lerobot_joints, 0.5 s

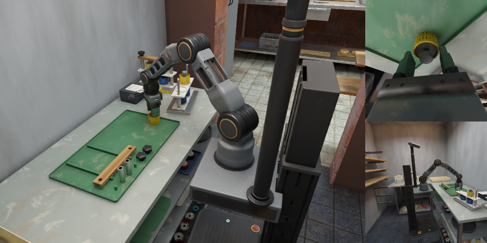R joints 25 38 93 0 49 -72, 510 -214 874, 0 0 -100, 72 -69 0, 56. Torso joints 466. Base. Camera -45 834 1575, 30 -78 -55, -94 -34 -2
{"j1.pos": 25.4, "j2.pos": 37.9, "j3.pos": 93.0, "j4.pos": 0.0, "j5.pos": 49.4, "j6.pos": -71.7, "grip.pos": 60, "t1.pos": 465.6, "forward.pos": 0.0, "left.pos": 0.0, "turn_left.pos": 0.0}

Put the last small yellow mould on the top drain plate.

{"j1.pos": 25.4, "j2.pos": 38.7, "j3.pos": 92.8, "j4.pos": 0.0, "j5.pos": 48.8, "j6.pos": -71.7, "grip.pos": 75, "t1.pos": 465.6, "forward.pos": 0.1, "left.pos": 0.1, "turn_left.pos": 0.0}
